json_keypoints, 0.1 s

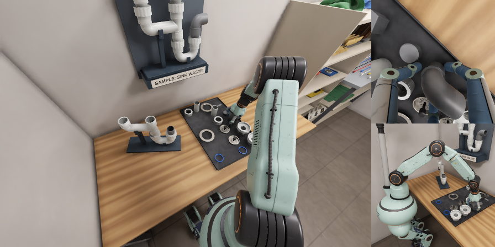R 424 -393 28, 17 0 -99, -97 -17 -17, 53, tips 0 -35 147, 30 17 147, -30 17 146. Base. Camera 42 174 708, 56 -30 -78, -47 -88 0
{"arm": {"points": [403.4, -392.9, 145.8, 459.4, -386.7, 33.7, 388.4, -399.1, 21.4], "thumb": [0.0, -35.0, 146.8], "index": [29.8, 17.1, 146.7], "middle": [-29.6, 17.3, 146.3]}, "base": [0.0, 0.0, 0.000]}

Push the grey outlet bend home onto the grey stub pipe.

{"arm": {"points": [403.5, -393.0, 146.0, 454.7, -387.6, 33.1, 393.2, -398.3, 22.4], "thumb": [0.0, -29.0, 146.8], "index": [25.8, 15.1, 146.7], "middle": [-25.6, 15.3, 146.3]}, "base": [0.1, 0.0, 0.000]}
